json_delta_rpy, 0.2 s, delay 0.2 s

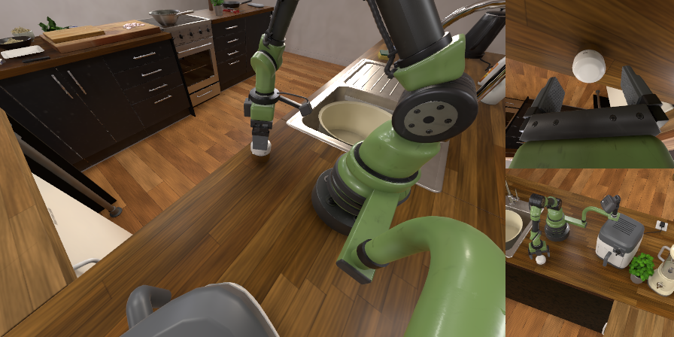R 276 13 98, 0 1 -100, -52 85 1, 94. Camera 50 322 402, 41 -49 -77, -76 -65 0

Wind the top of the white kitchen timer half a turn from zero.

{"arm": {"position": {"x": 0.0, "y": 0.4, "z": -0.5}}}
